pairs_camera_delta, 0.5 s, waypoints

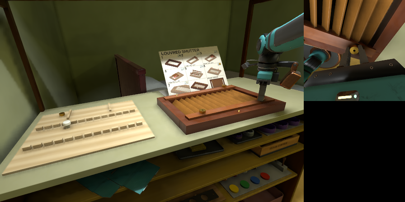R 488 -18 713, 7 93 37, 62 -33 71, 24. Base. Camera 346, -7 -93 -37

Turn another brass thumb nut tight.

position x=+0 y=+0 z=+1 rotation rx=+1.8 ry=+24.8 rz=+10.2 grip=+11 | base forward=+0 left=+0 turn_left=+0.0
